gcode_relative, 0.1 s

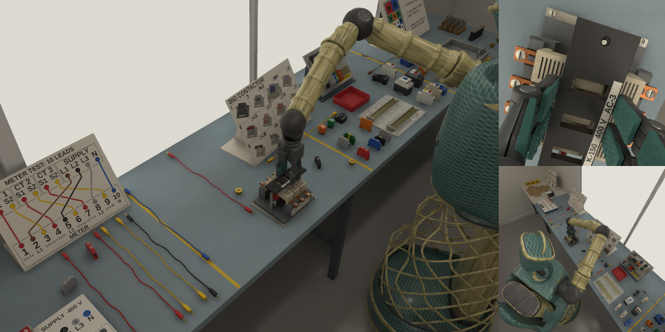R 680 240 133, 1 0 -100, -91 42 -1, 52. Base. Camera 400 1469 1298, 25 -70 -67, -94 -33 0

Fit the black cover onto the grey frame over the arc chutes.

G91 G1 X0.0 Y-0.2 Z-4.5 A0.0 B0.0 C0.0 S45.8
